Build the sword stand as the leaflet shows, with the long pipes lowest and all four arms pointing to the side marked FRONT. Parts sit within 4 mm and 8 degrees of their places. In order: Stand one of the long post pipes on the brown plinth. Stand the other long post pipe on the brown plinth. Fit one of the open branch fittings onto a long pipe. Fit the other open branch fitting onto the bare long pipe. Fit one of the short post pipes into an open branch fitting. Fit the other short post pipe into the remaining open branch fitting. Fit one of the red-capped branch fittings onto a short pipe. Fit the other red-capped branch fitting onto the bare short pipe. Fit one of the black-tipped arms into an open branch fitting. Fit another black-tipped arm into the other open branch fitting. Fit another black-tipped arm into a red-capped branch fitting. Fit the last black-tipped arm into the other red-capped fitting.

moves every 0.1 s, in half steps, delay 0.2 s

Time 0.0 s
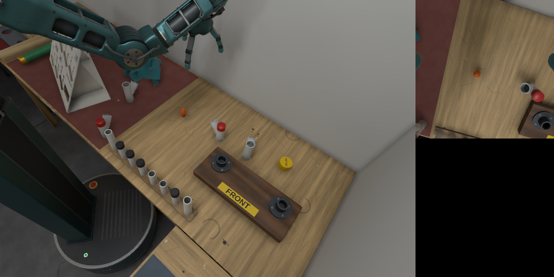C555 R497633439502599512561508421148t500416653i573542653m427542653e452600389

hold
B497500499
B488500498
B475500496
B462500494
B451500491
B443501489
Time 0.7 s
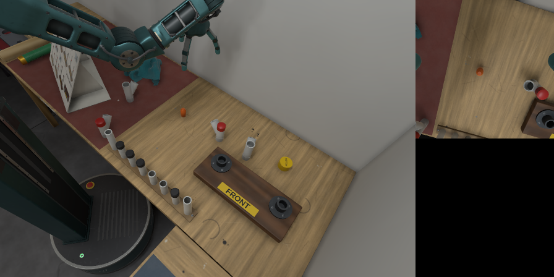C555 R492633437501599512560509421148t500416653i573542653m427542653e447600388

B437501488
B433501489
B432501490
B434501489
B438501490
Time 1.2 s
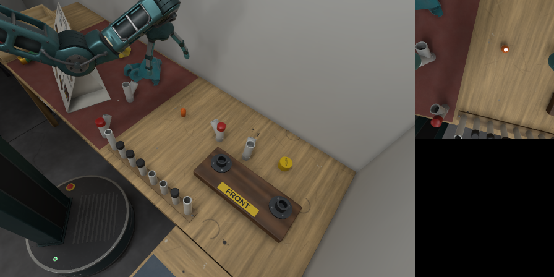C555 R463633427502599512557508418148t500416653i573542653m427542653e419600381

B444500492
B452500493
B464500494
B476500494
B488500497
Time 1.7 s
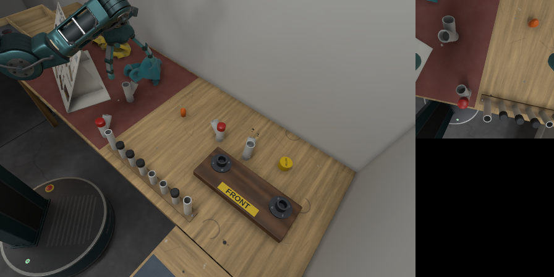C555 R436632420503599512555508417148t500416653i573542653m427542653e390600375

hold
hold
hold
hold
hold
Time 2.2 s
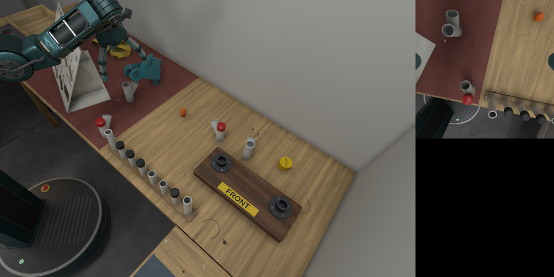C555 R433633419503599512554508416148t500416653i573542653m427542653e383600373

hold
hold
hold
R497506484506508496500t500502500i499499500m501499500
R488512464515516488500t500507500i494497500m506497500
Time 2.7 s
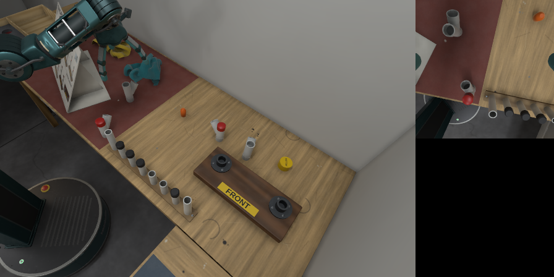C555 R432632419503599512554508416148t500416653i573542653m427542653e384600373

R474522431522516474500t500512500i490494500m510494500
R462528404525510460500t500511500i490494500m510494500
R452532385525508449500t500508500i491495500m509495500
R450532380520508445500t500505500i491495500m509495500
R448530384513512445500t500504500i491495500m509495500
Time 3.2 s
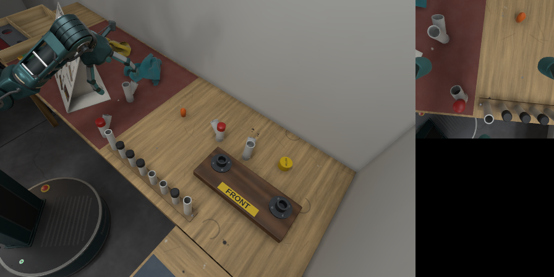C555 R428637404525593526548511413126t500429653i562536653m438536653e369615361

R452528391508516450500t500506500i491495500m509495500
R461524414503516461500t500507500i491495500m509495500
R473516439501514473500t500508500i490494500m510494500
R486510467501508485500t500508500i490494500m510494500
Rt500508500i491495500m509495500
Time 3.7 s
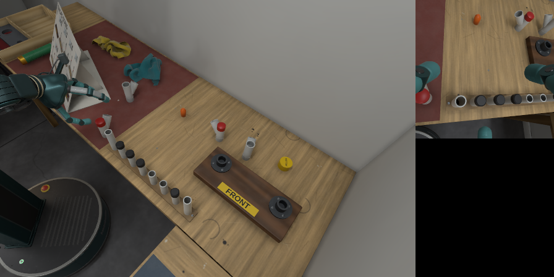C555 R417643377564571529540501408100t500438653i549528653m451528653e329629348

R503502499t500508500i496498500m504498500
Rt500508500i497498500m503498500
R500500500t500509500
Rt500505499i491495498m509495498
Rt500501500i499500500m501500500
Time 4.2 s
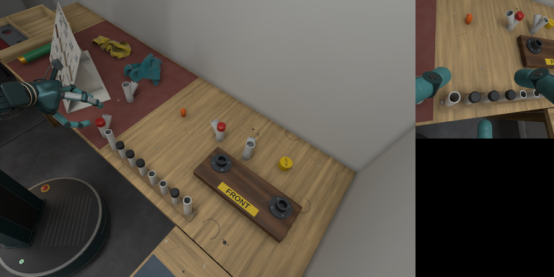C555 R416644374568568528538500407078t500449653i540523653m460523653e323629348

R500504500t500501500
R500516500e498516499
R500534500t500502500i502501500m498501500e498534499
R500548500e497546501
R500556500e496546501
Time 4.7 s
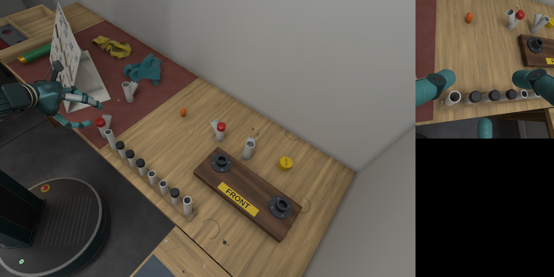C555 R416646374568568528538500407071t500455653i538522653m462522653e322630348

R500552500e496544501
R500544500e498542499
R500538500e500542500
R500538500e500542500
R500530500e504542499
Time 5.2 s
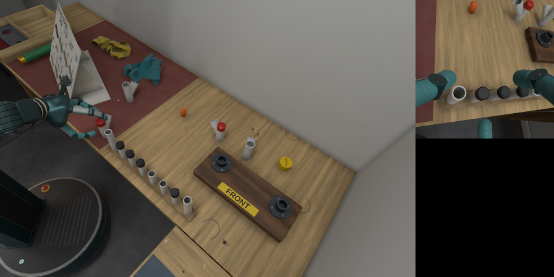C555 R416659374568568528538500407072t500456653i538522653m462522653e322641348

Re504528499
hold
hold
hold
R500502500
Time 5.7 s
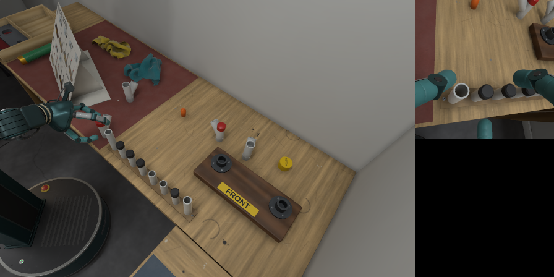C555 R416664374568568528538500407072t500456653i538522653m462522653e323649348

Rt500496500i490494500m510494500
Ri493496503m507496503
Ri493496503m507496503
Ri493496502m507496502
Ri492495501m509495501
Ri490494500m510494500
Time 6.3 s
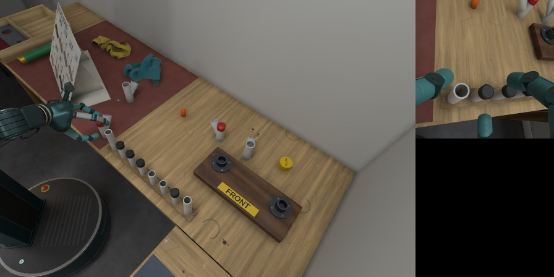C555 R416664374568568528538500407064t500452653i532518655m468518655e323649348

Ri490494499m510494499
Ri489493498m511493498
Ri488493497m512493497
Ri489493497m512493497
Ri491495497m509495497
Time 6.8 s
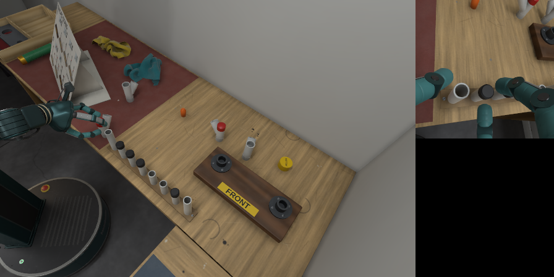C555 R416664374568568528538500407043t500452653i518510655m482510655e323649348

hold
hold
R502520501
R504542499500502500500
R506556500
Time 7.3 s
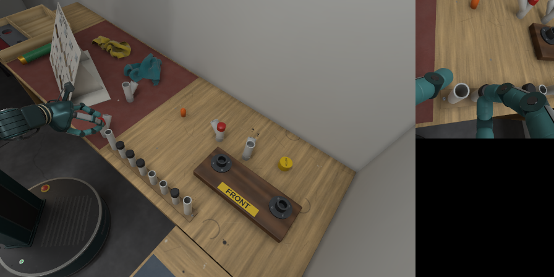C555 R416664374568568528538500407027t500452653i507504652m493504652e323649348

R508560503
R508558503
R508556503
R508550503
R506546502
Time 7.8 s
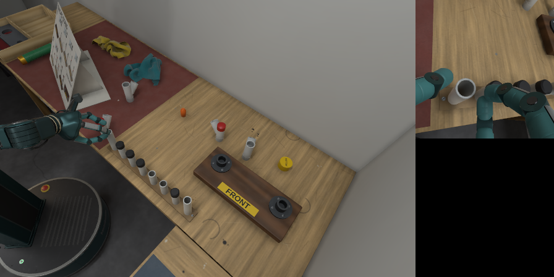C555 R418677375568568527537500407027t500452653i507504652m493504652e320649348

R505538504
R502532507
R500518506
hold
R499500502
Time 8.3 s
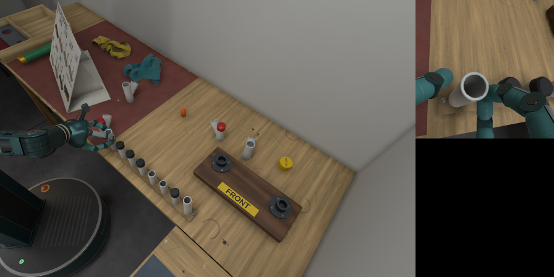C555 R419688376568568527537500407027t500452653i507504652m493504652e321649348

hold
Rt500511500
Rt500516501
Rt500516500
Rt500516499
Rt500517498
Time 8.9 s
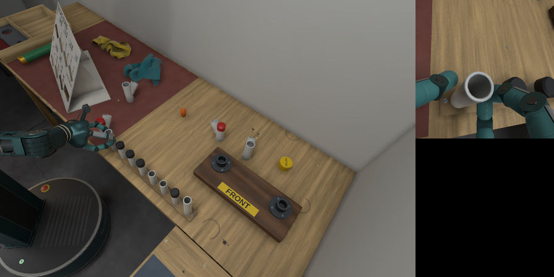C555 R419689376568568527537500407020t500461653i507504652m493504652e320649348

Rt500518497i498499499m504497497
Rt500521495i496498498m507496496
Rt500524492i494497497m509495495
Rt500527489i492496496m512493493
Ri491495495m514492492
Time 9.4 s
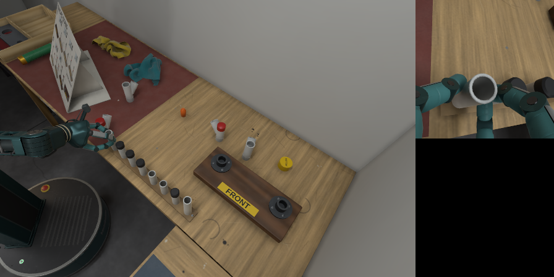C555 R419689376568568527537500407017t500468655i508504652m492505652e320649348

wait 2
R501482498
R503460499
R511442506504504501500
R524440517509506503500
R556448533511506504500
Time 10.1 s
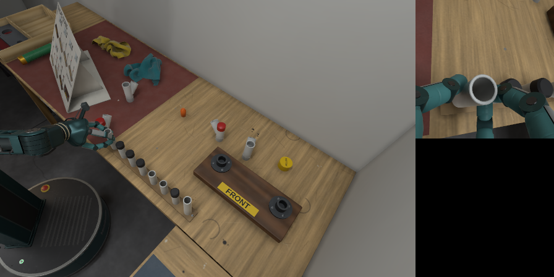C555 R419685376568568527537500407016t500469655i507504652m492505652e321649348

R587462546509506503500
R608474554502508501500
R614482554497506497500
R611484551493506495500
R601484545491508497500
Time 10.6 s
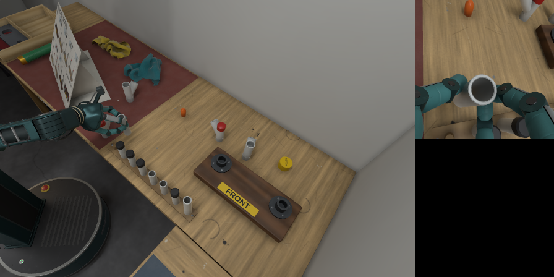C555 R435674385568568527531507405016t500469655i507504652m492505652e337648349

R579488535492506497500
R555492524494504498500
R528496512
R509498503
hold
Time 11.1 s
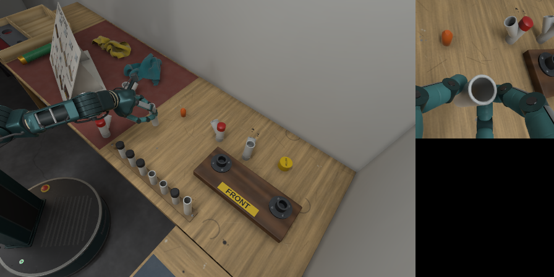C555 R458671395570568520526500404016t500469655i507504652m492505652e358642354

hold
hold
R500500500
B503500498
B513500492
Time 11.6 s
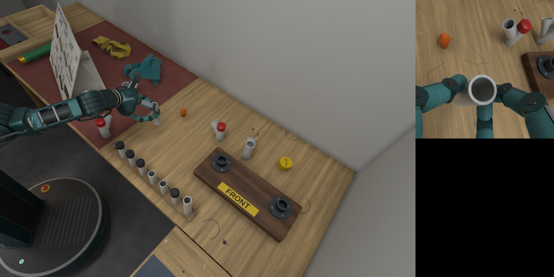C555 R460670396571568519526500403016t500469655i507504652m492505652e359641355

B527500484
B541499476
B552499469
R509506497 B560498464
B564498462
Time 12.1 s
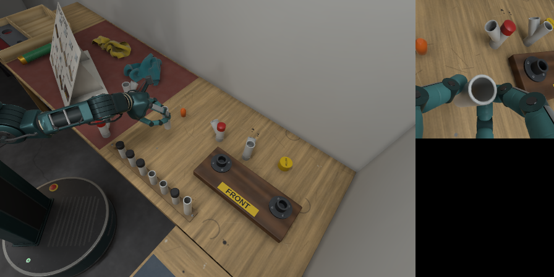C555 R473670388572568515521500402016t500469655i507504652m492505652e369641353

B564498462
R498498500 B560498465
B554498468
B544499474
B531499483
